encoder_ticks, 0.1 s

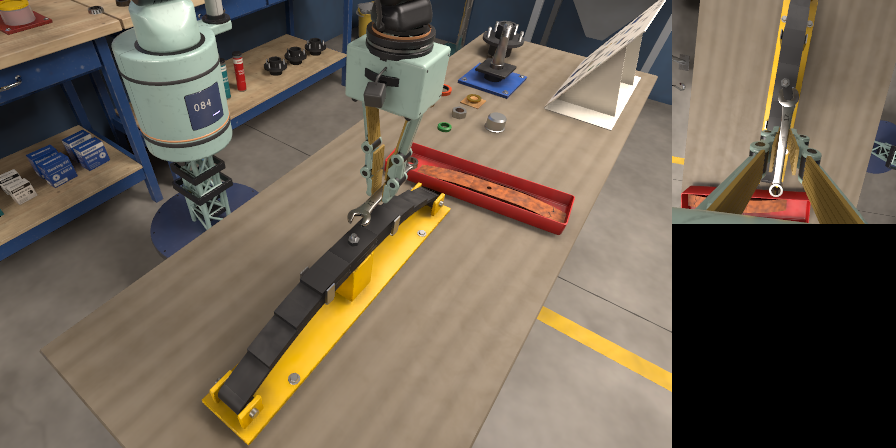R joints 12 43 85 0 52 -105, 888 -176 178, 0 0 -100, -100 -6 0, 17. Torso joints 147. Camera 1173 -673 645, -43 56 -71, 78 63 2
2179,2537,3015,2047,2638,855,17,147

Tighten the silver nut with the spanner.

2179,2537,3014,2046,2640,856,0,147
